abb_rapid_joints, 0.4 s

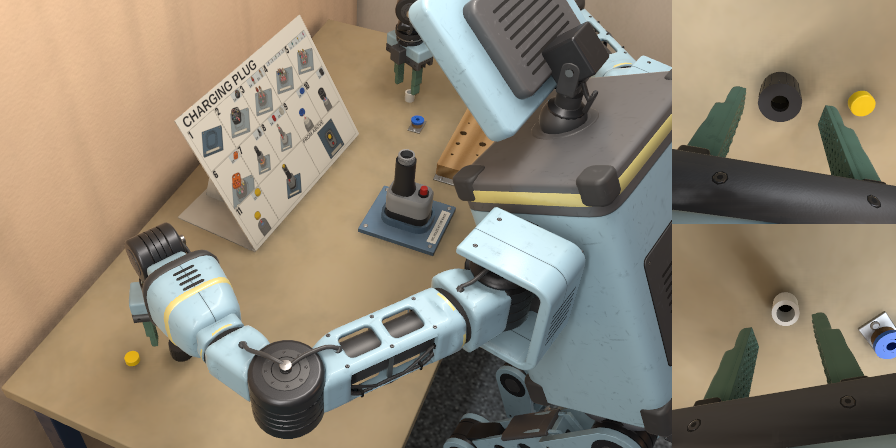R joints 121 42 -97 69 -86 86 -49, 620 -340 48, -1 -1 -100, -97 24 0, 46. L joints 116 74 -87 89 -91 90 -28, 496 511 60, 1 0 -100, 68 73 0, 62. Torso joints 386. Base. Camera -183 931 1091, 44 -55 -71, -78 -63 0
T_ROB_R: MoveAbsJ [121.5,41.8,-97.4,69.3,-86.2,86.3,-49.1], vmax, fine, tool0;
T_ROB_R: g_MoveTo 46.3;
T_ROB_L: MoveAbsJ [116.5,73.7,-87.2,89.1,-90.6,90.4,-27.8], vmax, fine, tool0;
T_ROB_L: g_MoveTo 61.8;
Set_torso [386.0];
Set_base [0.0,0.0,0.0];

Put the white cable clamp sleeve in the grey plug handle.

T_ROB_R: MoveAbsJ [120.6,43.0,-97.6,70.3,-86.7,85.3,-49.2], vmax, fine, tool0;
T_ROB_L: MoveAbsJ [116.6,73.7,-87.2,89.1,-90.6,90.5,-27.9], vmax, fine, tool0;
